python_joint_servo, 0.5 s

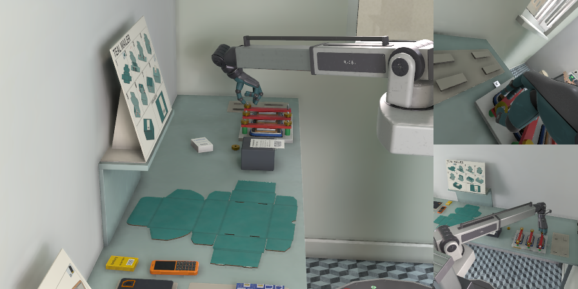R joints 33 81 326 -33 -100 120, 627 -495 76, 0 -1 -100, -89 -46 1, 31, tips 17 30 118, 24 77 124, 6 76 123, -8 31 77, -18 31 67. Torso joints 697. Base. Camera 250 2149 941, 17 -91 -37, -98 -19 0
arm.servo_j([0.568, 1.417, 0.326, -0.569, -1.747, 2.088])
arm.gripper.move(0.031)
arm.move_thumb(0.017, 0.030, 0.118)
arm.move_index(0.024, 0.077, 0.124)
arm.move_middle(0.006, 0.076, 0.123)
arm.move_ring(-0.008, 0.031, 0.077)
arm.move_little(-0.018, 0.031, 0.067)
torso.move(0.697)
base.move(0.000, 0.000, 0.000)

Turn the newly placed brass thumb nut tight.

arm.servo_j([0.564, 1.411, 0.327, -0.565, -1.745, 2.084])
arm.gripper.move(0.059)
arm.move_thumb(0.011, 0.000, 0.123)
arm.move_index(0.024, 0.076, 0.123)
arm.move_middle(0.006, 0.075, 0.123)
arm.move_ring(-0.008, 0.031, 0.078)
arm.move_little(-0.018, 0.032, 0.071)
